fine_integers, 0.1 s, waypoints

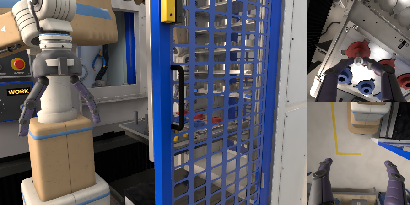R 340 -65 183, 0 0 -100, 0 100 0, 126, tips 0 -74 146, 0 74 147. L -95 687 73, -1 -2 -100, 82 58 -1, 17, tips 0 17 145, 0 -17 146. Base. Camera 833 -186 304, -80 58 -17, 59 81 -2
33959,-6456,18349,13,-31387,11,12610,0,-7438,14612,0,7363,14674,-9533,68678,7345,14448,27864,-256,1675,0,1659,14498,0,-1677,14586,0,0,0

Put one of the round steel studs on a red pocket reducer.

33956,-6445,18370,13,-31397,-4,12610,0,-7436,14613,0,7360,14675,-9528,68674,7448,14450,27878,-228,272,0,-1047,13095,0,2322,12088,-1,50,-4
